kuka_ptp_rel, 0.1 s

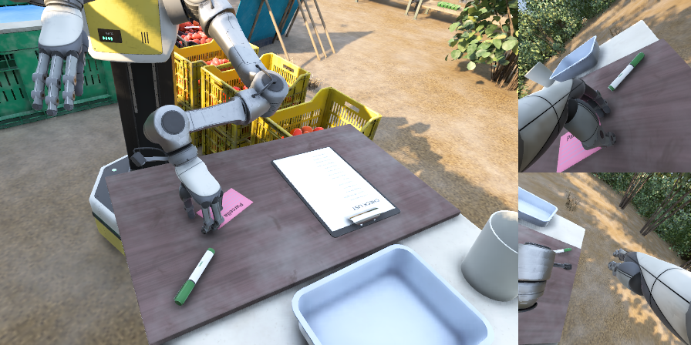R joints 96 40 -62 95 -112 93 -107, 609 11 304, 0 0 -100, 100 0 0, 40, tips 30 104 101, 29 155 105, 5 166 110, -19 156 105. L joints 52 40 -58 97 28 -101 101, 712 238 34, 1 1 -100, -71 -70 -1, 39, tips 14 -20 134, 25 -75 136, 7 -75 136, -11 -44 71. Torso joints 587. Camera 1259 259 635, -76 15 -63, 11 99 9

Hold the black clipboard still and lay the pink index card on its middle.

R: GRIP(39.8)
L: GRIP(26.4)
L: SET_thumb({thumb_x 0.5, thumb_y -4.9, thumb_z -0.9})
L: SET_index({index_x 0.0, index_y 1.0, index_z -0.1})
L: SET_middle({middle_x 0.0, middle_y 1.8, middle_z -0.6})
L: SET_ring({ring_x 0.0, ring_y 0.0, ring_z -1.0})
